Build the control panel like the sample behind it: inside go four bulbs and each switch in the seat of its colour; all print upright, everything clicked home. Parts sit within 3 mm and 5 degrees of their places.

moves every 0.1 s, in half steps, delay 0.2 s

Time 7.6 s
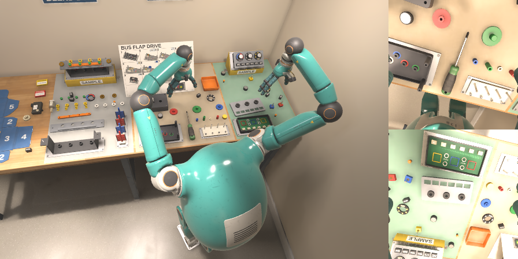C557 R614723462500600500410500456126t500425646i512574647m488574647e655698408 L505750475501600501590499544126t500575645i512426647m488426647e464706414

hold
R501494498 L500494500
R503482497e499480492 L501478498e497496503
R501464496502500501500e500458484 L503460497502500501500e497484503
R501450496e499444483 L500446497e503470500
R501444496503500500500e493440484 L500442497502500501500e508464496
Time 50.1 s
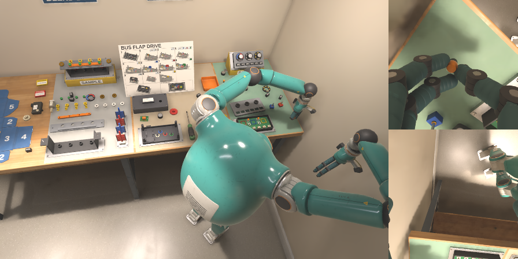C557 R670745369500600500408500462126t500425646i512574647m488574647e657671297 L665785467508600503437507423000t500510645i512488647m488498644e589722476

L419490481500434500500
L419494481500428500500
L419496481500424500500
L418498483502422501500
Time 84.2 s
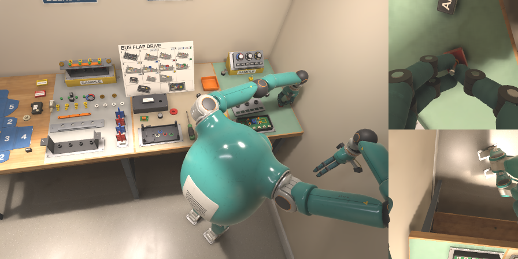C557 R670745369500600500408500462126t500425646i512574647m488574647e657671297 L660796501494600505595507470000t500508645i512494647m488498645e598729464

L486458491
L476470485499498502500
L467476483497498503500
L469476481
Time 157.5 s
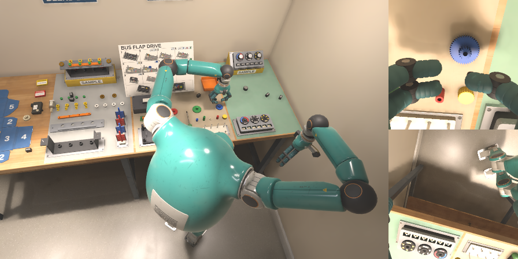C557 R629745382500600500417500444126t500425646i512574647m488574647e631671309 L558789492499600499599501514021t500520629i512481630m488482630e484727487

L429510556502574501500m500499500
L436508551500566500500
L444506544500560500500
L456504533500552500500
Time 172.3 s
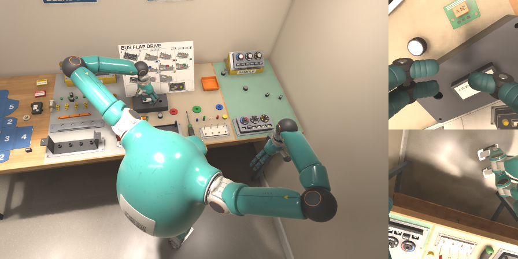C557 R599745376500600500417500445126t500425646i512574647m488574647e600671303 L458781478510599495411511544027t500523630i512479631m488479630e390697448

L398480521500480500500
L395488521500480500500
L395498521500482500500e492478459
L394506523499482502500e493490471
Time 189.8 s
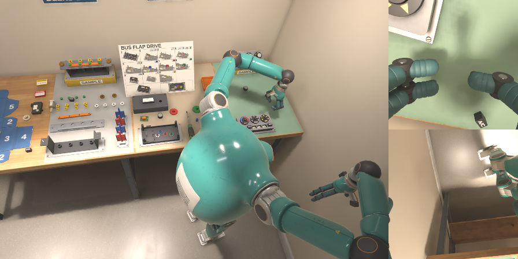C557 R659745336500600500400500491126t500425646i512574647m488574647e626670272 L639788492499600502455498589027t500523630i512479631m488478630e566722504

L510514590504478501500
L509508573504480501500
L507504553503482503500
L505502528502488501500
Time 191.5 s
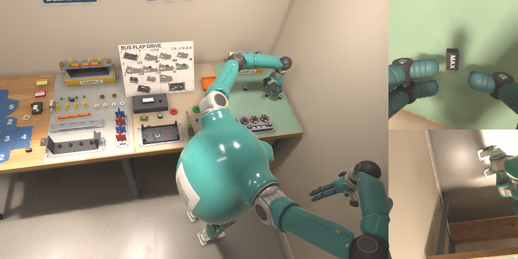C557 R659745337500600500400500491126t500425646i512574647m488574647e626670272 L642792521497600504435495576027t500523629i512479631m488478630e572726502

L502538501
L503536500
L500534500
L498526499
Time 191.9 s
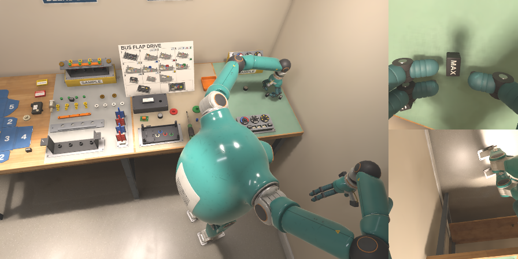C557 R659745337500600500400500491126t500425646i512574647m488574647e626670272 L643798521497600504435495576027t500523629i512479631m488478630e573728502

L500514500
hold
hold
Lt500496500i500505500m500504500
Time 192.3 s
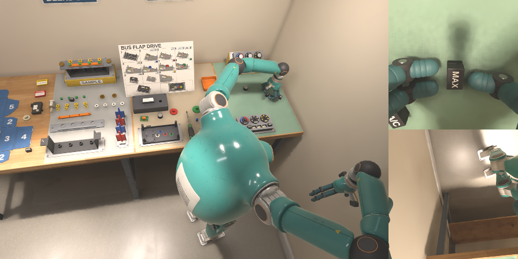C557 R659745337500600500400500491126t500425646i512574647m488574647e626670272 L643803521497600504435495576027t500523629i512479631m488478630e573731501

Lt500495500m500505500
Li500505500
Lt500497500i500505500m500505500
Lt500497500i500505500m500505500
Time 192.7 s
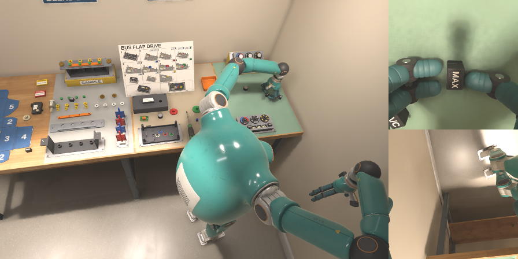C557 R659745337500600500400500491126t500425646i512574647m488574647e626670272 L643803521497600504435495576020t500519629i512482631m488482630e573731501

Lt500497500i500505500m500505500
Lt500501500i500506500m500505500
Lt500500499i500501499m500501499
Lt500497498i500502498m500501499
Lt500494496i500502497m500502498
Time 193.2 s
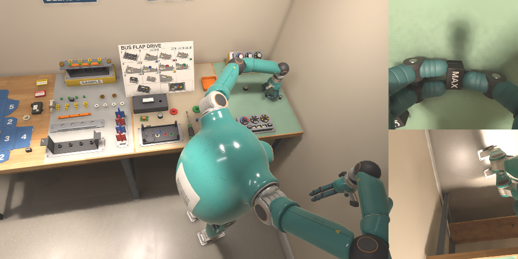C557 R659745337500600500400500491126t500425646i512574647m488574647e626670272 L643803521497600504435495576013t500517630i512487632m488487631e573731501

Lt500495497
Lt500495498i500504498m500504498
hold
hold
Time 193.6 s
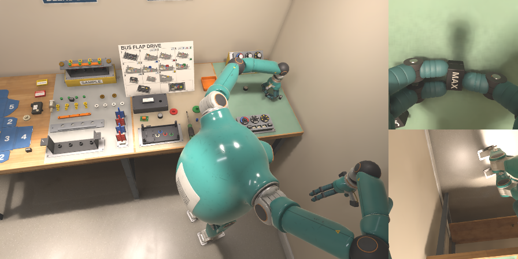C557 R659745337500600500400500491126t500425646i512574647m488574647e626670272 L643803521497600504435495576012t500516628i512487630m488487630e573731501

L500488500
L498474499
L498458496500504500500
L494450485502508501500
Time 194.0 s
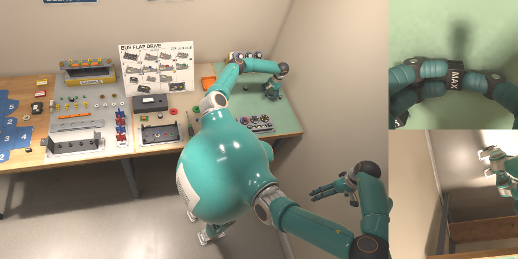C557 R659745337500600500400500491126t500425646i512574647m488574647e626670272 L643802521497600504435495576012t500516629i512487630m488487630e573731501

L483446462500512503500
L471452439500514503500
L464458422499514502500
L459464413497514503500
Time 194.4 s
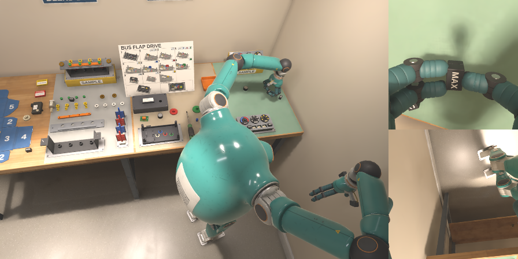C557 R659745337500600500400500491126t500425646i512574647m488574647e626670272 L641792517496600504439494579012t500516629i512487630m488487630e570725503

L456472410499516504500
L457476409499516504500
L455480407499514504500
L455484407499514504500
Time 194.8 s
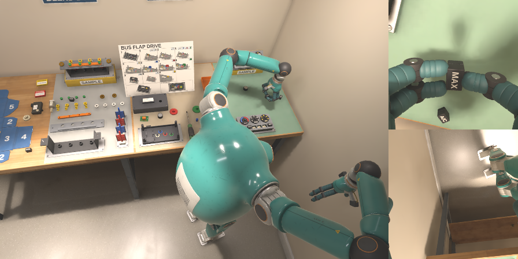C557 R659745337500600500400500491126t500425646i512574647m488574647e626670272 L632784499495600505448493585012t500516629i512487630m488487630e561720506

L455490407499516504500e497486500
L455496407500516503500
L455504407500514503500
L458514410497514503500
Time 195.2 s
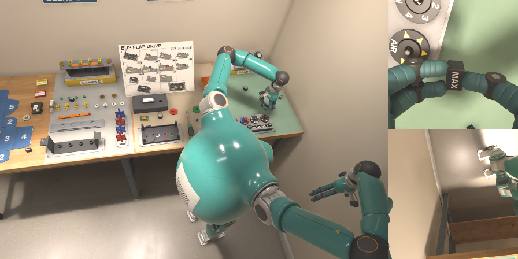C557 R659745337500600500400500491126t500425646i512574647m488574647e626670272 L622781479493600506459492591012t500516629i512487630m488487630e559717506

L462526421497514503500
L469538434499516504500
L479540453500516503500
L488536474500514503500
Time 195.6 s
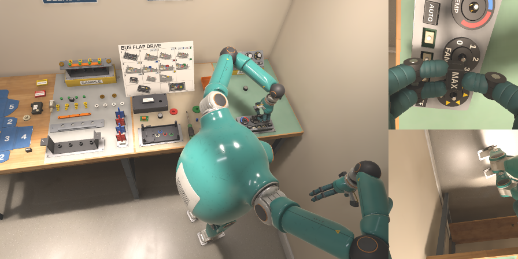C557 R659745336500600500400500491126t500425646i512574647m488574647e626670272 L613784460493599507469491595012t500516629i512487630m488487630e563719506

L495522488
hold
L500500500
Lt500496499m500505497
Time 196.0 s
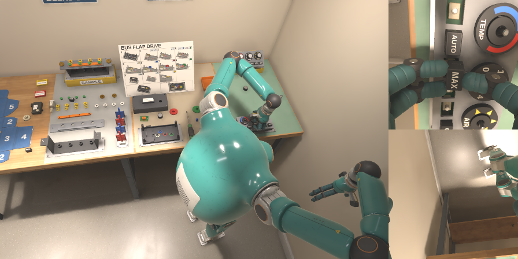C557 R659745337500600500400500491126t500425646i512574647m488574647e626670272 L610791453491599508478490597012t500516629i512487630m488487630e567724504

hold
hold
L500498500
hold
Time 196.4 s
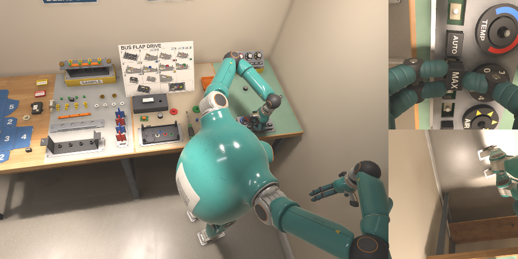C557 R659745337500600500400500491126t500425646i512574647m488574647e626670272 L610791452491599508478490597012t500516629i512488630m488487630e567724504

hold
L500500503
hold
L500500500
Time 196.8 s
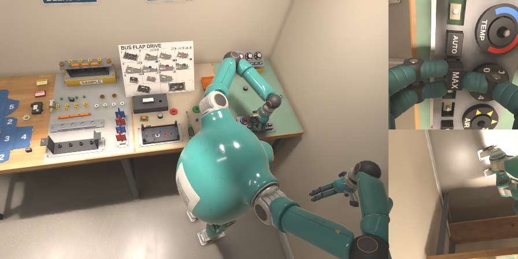C557 R659745337500600500400500491126t500425646i512574647m488574647e626670272 L610791453491599508478490597012t500516629i512488630m488487630e567724504

L500506500506502502500
L502516501516504503500
L504518498516502503500
L505514497509500502500
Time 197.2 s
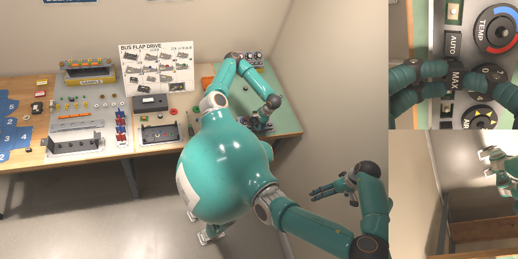C557 R659745337500600500400500491126t500425646i512574647m488574647e626670272 L610792453490599511479487597012t500516629i512488630m488487630e568724504

L505508497
L507506495
L504506498497500495500
L497504503490502484500
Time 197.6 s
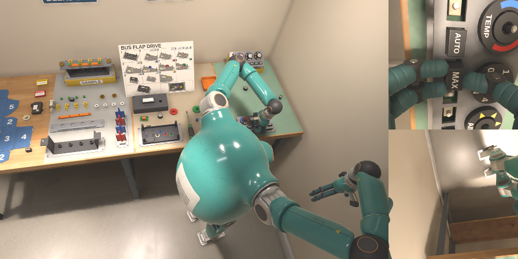C557 R659745337500600500400500491126t500425646i512574647m488574647e626670272 L611794452489598517479481596012t500516629i512488630m488487630e573726502

L496502505489502482500
L497500503493500489500
hold
hold
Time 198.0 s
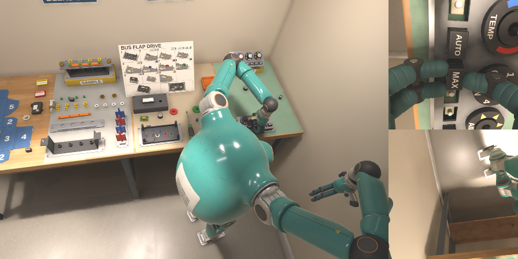C557 R659745337500600500400500491126t500425646i512574647m488574647e626670272 L611795453498599512479488597012t500517630i512488630m488487630e568726504

Lt500496498i500503499m500503499
Lt500499500i500501500m500501500
Lt500501500i500499500m500499500
Lt500502500i500498500m500498500
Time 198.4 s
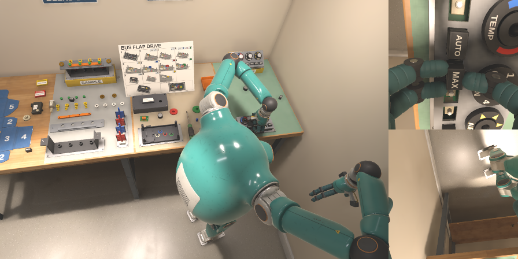C557 R659745336500600500400500491126t500425646i512574647m488574647e626670272 L611795453499599511479489597012t500517630i512488630m488487630e566726504

Lt500503500i500497500m500497500
hold
hold
hold
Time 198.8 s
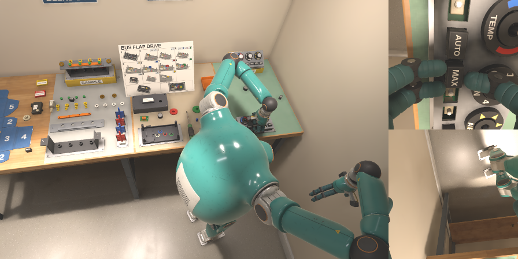C557 R659745337500600500400500491126t500425646i512574647m488574647e626670272 L611795453499599511479489597018t500519630i512485631m488485630e566726504

L500498500
L500486497496500499500
L501476493491500498500t500499500i500499500
L501484483487500497500i500498500m500499500e488486505
L502500476483500496500
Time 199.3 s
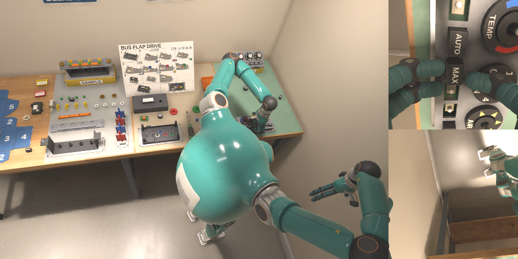C557 R659745337500600500400500491126t500425646i512574647m488574647e626670272 L611793452499600509478491597019t500520630i512484631m488484630e566726505

L501512483487500497500
L502520494
L501522498
L498526499
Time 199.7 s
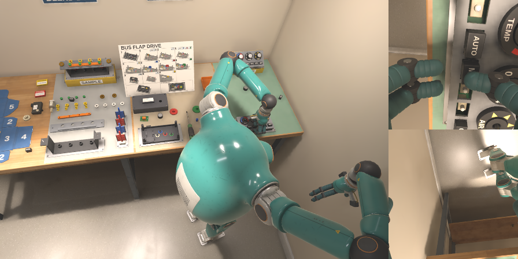C557 R659745337500600500400500491126t500425646i512574647m488574647e626670272 L612793448502600500478500598019t500519629i512482631m488483630e563725505

L500532497
L500536497t500501505
hold
L501530493t500503510
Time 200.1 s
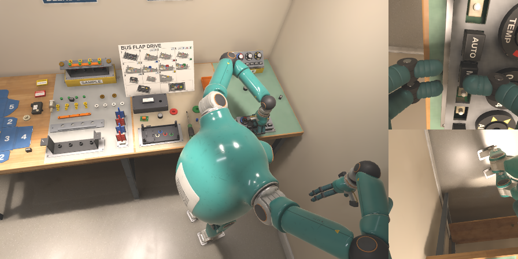C557 R659745336500600500400500491126t500425646i512574647m488574647e626670272 L612795449502600502478499598018t500517623i512482631m488483630e563726505

Lt500503512
Lt500504513
L502526491t500505514
L502510491t500506514
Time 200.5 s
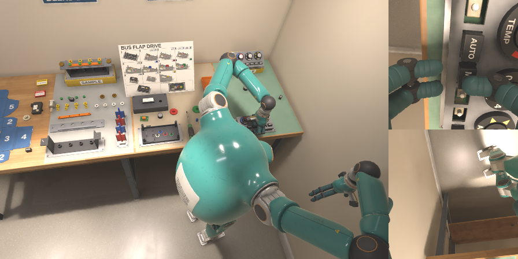C557 R659745336500600500400500491126t500425646i512574647m488574647e626670272 L612795449502600502478498598017t500517622i512482631m488483630e563727505

L502490494t500506514
L511468509494496500500t500506512
L522450527496488499500t500510508i500496500m500496500
L539454554498484499500t500505498
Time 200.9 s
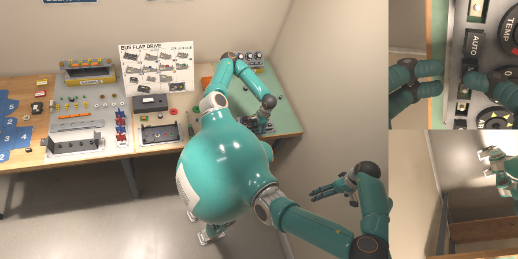C557 R659745336499600500400499491126t500425646i512574647m488574647e626670272 L612792449501600501478500598019t500519633i512482631m488483630e564726505

L553470574501482498500t500500493
L561486583500482500500t500497492e493484502
L561494586498482499500
L561500586501482498500
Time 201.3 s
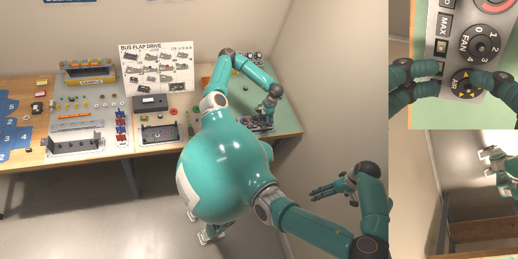C557 R659745336500600500400500491126t500425646i512574647m488574647e626671271 L621784461503600500466501594028t500524633i512479631m488479630e561720506

L561504586501482498500
L561508586501482498500
L561510586501482498500
L562514584501482498500
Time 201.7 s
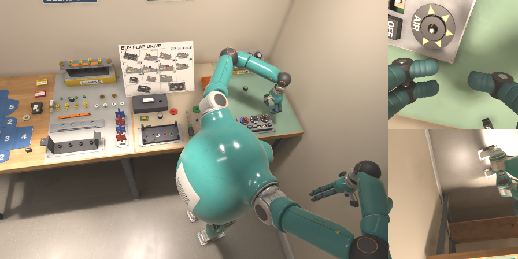C557 R659745337500600500400500491126t500425646i512574647m488574647e626671271 L634784480503600500454501589027t500523630i512478631m488479630e562720506

L561516583501482498500
L561518583501482498500
L559520582503482497500
L556524576503482497500
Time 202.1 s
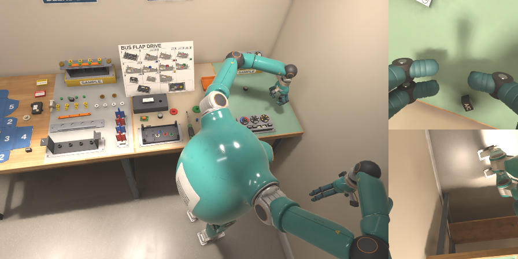C557 R659745337500600500400500491126t500425646i512574647m488574647e626671272 L647786499503600500442502582027t500523630i512478631m488479630e570723503

L551524567503482497500
L540520552501482498500
L529514537503482500500
L516508519
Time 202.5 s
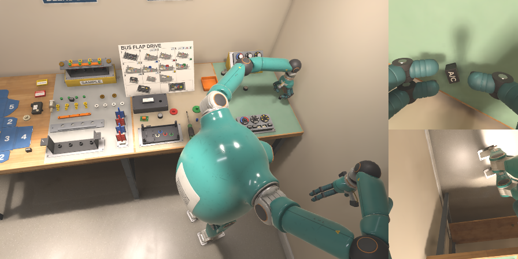C557 R659745337500600500400500491126t500425646i512574647m488574647e626671272 L659791514505600501432502573027t500523630i512478631m488479630e582727497

L506504505501496498500
hold
hold
hold
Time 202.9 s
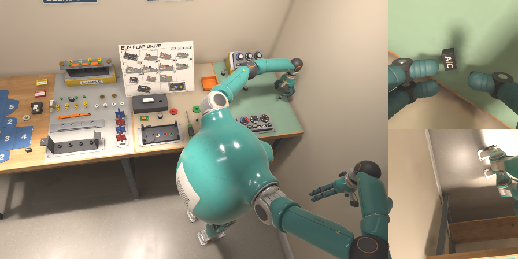C557 R659745337500600500400500491126t500425646i512574647m488574647e626671272 L661792518505600502427502568027t500523630i512478631m488479630e588728493

hold
L498502499
hold
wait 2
L506514500500498500500
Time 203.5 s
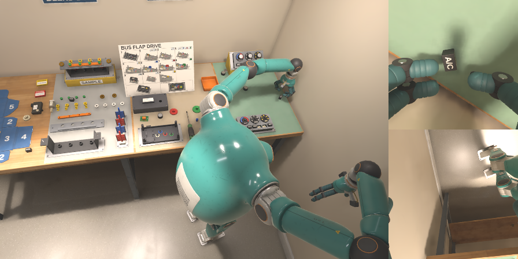C557 R659745337500600500400500491126t500425646i512574647m488574647e626671272 L661792518505600502427502568027t500523630i512478631m488479630e588728493

L510528498500496500500
L511538496500496500500
L508538499
L503534500
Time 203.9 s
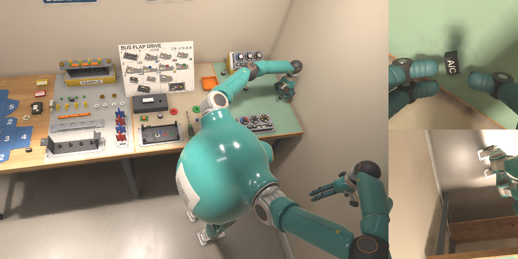C557 R659745337500600500400500491126t500425646i512574647m488574647e626671272 L663796518505600502426502567027t500523630i512478631m488479630e589730492

L500526500
L500516500
hold
hold
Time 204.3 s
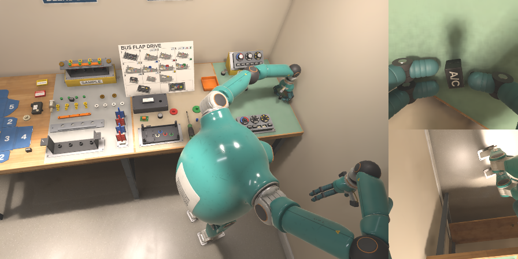C557 R659745337500600500400500491126t500425646i512574647m488574647e626671272 L663803517505600502425502566027t500523630i512478631m488479630e591734490

Lt500496500i500504500m500504500
Lt500495500i500505500m500505500
Li500505500m500505500
Lt500497500i500505500m500505500
Lt500497500i500505500m500505500
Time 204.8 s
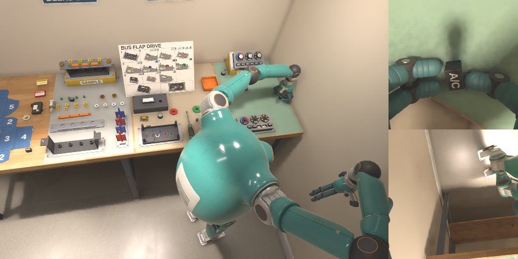C557 R659745337500600500400500491126t500425646i512574647m488574647e626671272 L663803517505600502425502566020t500519630i512482631m488482630e592734489

Li500505500m500505500
Lt500501500i500503500m500505500
Lt500500499i500501499m500501499
Lt500497497i500502498m500501498
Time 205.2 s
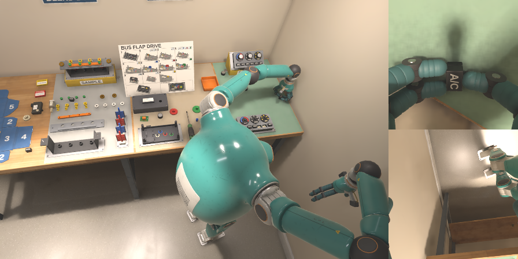C557 R659745337500600500400500491126t500425646i512574647m488574647e626671272 L663803517505600502425502566013t500517630i512486631m488487631e592734489

Lt500494497i500503498m500502498
hold
Lt500495498i500504498m500504499
hold
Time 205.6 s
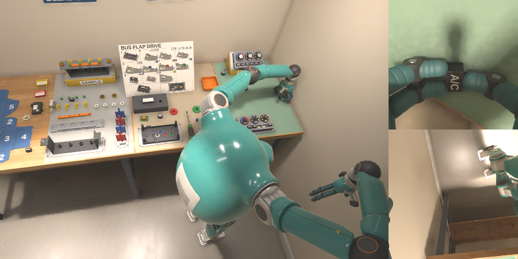C557 R659745337500600500400500491126t500425646i512574647m488574647e626671272 L663803518505600502425502566012t500516629i512487630m488487630e592734489

Li500505498
hold
L500498500
L500486500
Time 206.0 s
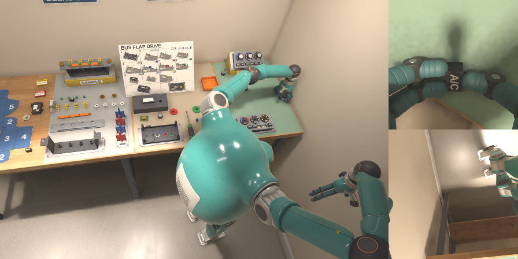C557 R659745337500600500400500491126t500425646i512574647m488574647e626671272 L663803518505600502425502566012t500516629i512487630m488488630e592734489

L500472497
L499460489502506501500
L499456473500516503500
L498460443499522502500
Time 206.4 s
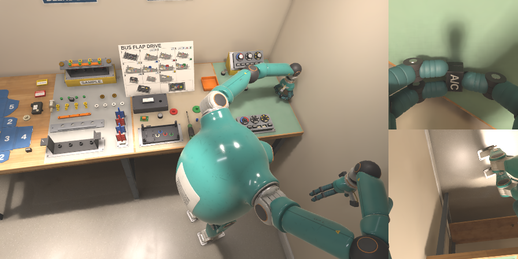C557 R659745337500600500400500491126t500425646i512574647m488574647e626671272 L663799517505600502426502567012t500516629i512487630m488488630e591732490

L497470414499524502500
L496478400500526503500
L498480394499526504500
L500484392499526504500
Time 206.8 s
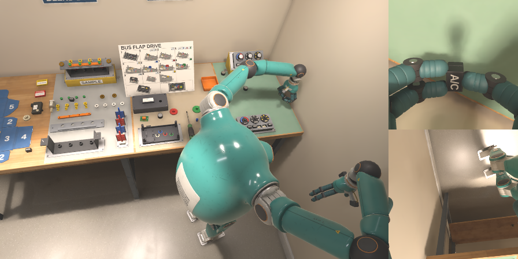C557 R659745337500600500400500491126t500425646i512574647m488574647e626671272 L663791503504600502437501578012t500516629i512487630m488488630e587728494

L501486393500526503500
L502488392499526502500
L502490392497526503500
L506490390499526504500
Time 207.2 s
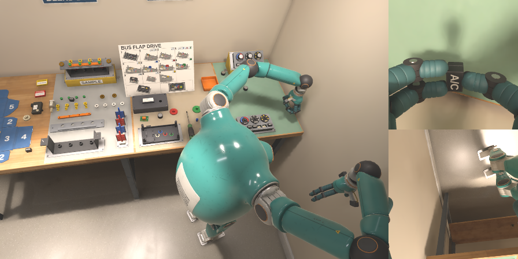C557 R659745337500600500400500491126t500425646i512574647m488574647e626671272 L663788480502600502454499589012t500516629i512487630m488488630e588726493

L510492393500526503500
L512492393500526503500
L515492392500526503500
L520492393500526503500m500504497
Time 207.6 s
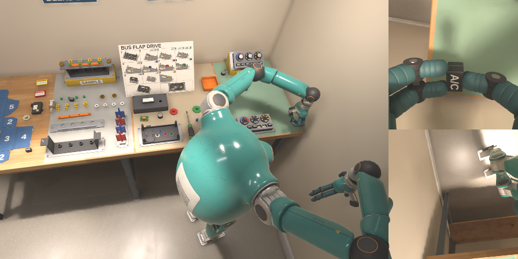C557 R659745337500600500400500491126t500425646i512574647m488574647e626671272 L664786456500600502472498596012t500516629i512487630m488488630e595725487

L524492394500526503500
L528494395500526503500
L530494397500526500500
L528496405500526500500
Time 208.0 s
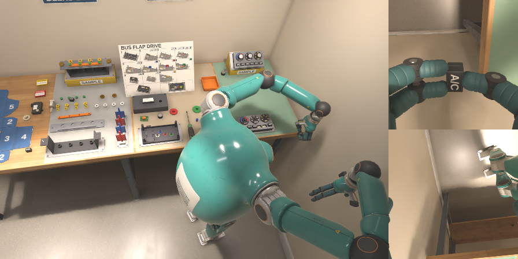C557 R659745337500600500400500491126t500425646i512574647m488574647e626671272 L669784433498600502492497600012t500516629i512487630m488488630e606725475

L524498416502526501500
L517498430502526501500
L509498450502524501500
L504500474500514500500
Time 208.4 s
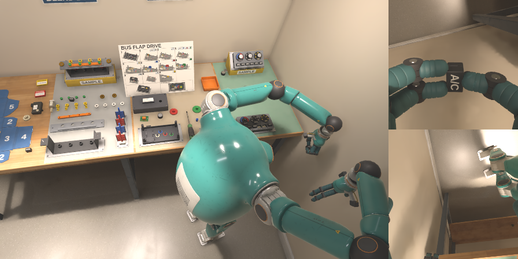C557 R659745337500600500400500491126t500425646i512574647m488574647e626671272 L675784413498600504512497599012t500516629i512487630m488488630e616724458

hold
L502500501500500500500
hold
hold
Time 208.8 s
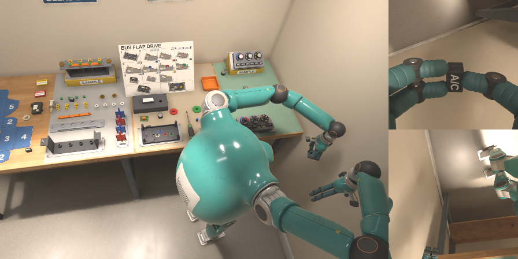C557 R659745337500600500400500491126t500425646i512574647m488574647e626671272 L675783408498600504520496598012t500516629i512487630m488488630e618724452

B499500501
B493503510
B482508527
L494498500 B470513545
